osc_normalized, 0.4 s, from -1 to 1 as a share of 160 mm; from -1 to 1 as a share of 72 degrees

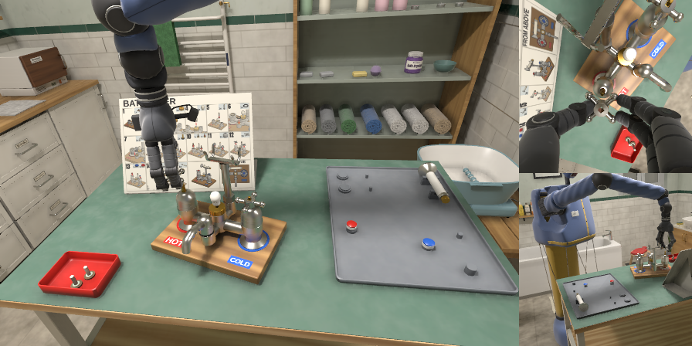R 857 120 183, 1 0 -100, -97 26 -1, 34, tips 0 -29 176, 15 28 178, -15 28 178. Base. Camera 227 147 552, 78 -31 -54, -40 -92 -6

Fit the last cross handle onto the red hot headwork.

[-0.003, -0.021, -0.005, 0.000, 0.000, 0.000, 0.74, 0.000, 0.000, 0.000, 0.000, 0.000, 0.000, 0.000, 0.000, 0.000, 0.000, 0.000, 0.000]
